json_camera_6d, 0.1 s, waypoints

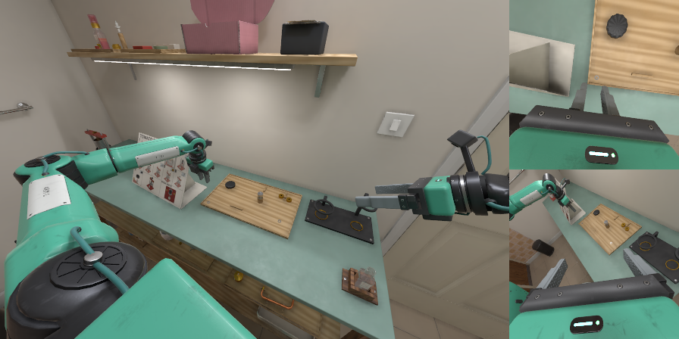R 270 58 386, -59 14 79, 78 -13 61, 110. L -235 43 796, -1 71 70, 88 35 -34, 27. Base. Camera 658, 0 -81 -58
{"right": {"position": [0.270, 0.058, 0.386], "rotation": [-0.190, -0.981, 0.032, 0.781, -0.132, 0.611], "gripper": 0.110}, "left": {"position": [-0.235, 0.043, 0.796], "rotation": [0.482, -0.613, 0.625, 0.876, 0.347, -0.335], "gripper": 0.027}, "base": [0.000, 0.000, 0.000]}

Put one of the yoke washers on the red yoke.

{"right": {"position": [0.270, 0.059, 0.386], "rotation": [-0.190, -0.981, 0.031, 0.781, -0.132, 0.611], "gripper": 0.110}, "left": {"position": [-0.235, 0.057, 0.804], "rotation": [0.614, -0.517, 0.596, 0.789, 0.410, -0.457], "gripper": 0.024}, "base": [0.000, 0.000, 0.000]}
